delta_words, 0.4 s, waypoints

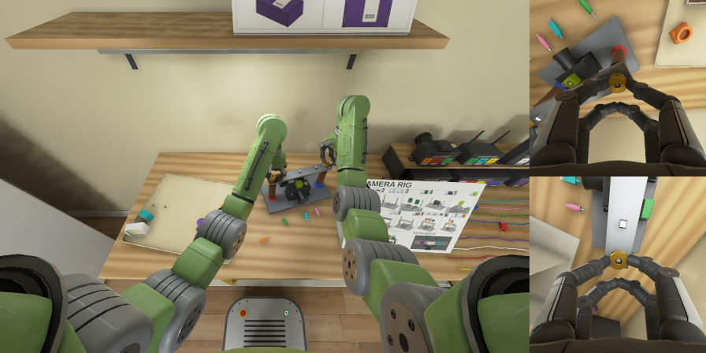R 278 586 532, 0 100 2, -44 -1 90, 19, tips 18 -16 146, 18 19 147, -18 5 143, -18 -4 143. L 35 584 471, 7 98 17, -97 2 23, 19, tips 19 16 145, 18 -18 146, -18 -5 141, -18 4 141. Base. Head 0 52. Camera 1607, 0 79 61, 100 0 0

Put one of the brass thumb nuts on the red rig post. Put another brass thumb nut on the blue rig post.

R right 1 down 2 near 10 cw 27 close 15t501532482i501451466m500466473r500535473 L right 9 up 1 near 9 tipaway 9 cw 47 tipright 6 close 15t499469482i501546470m500530479r500470479 B500500500
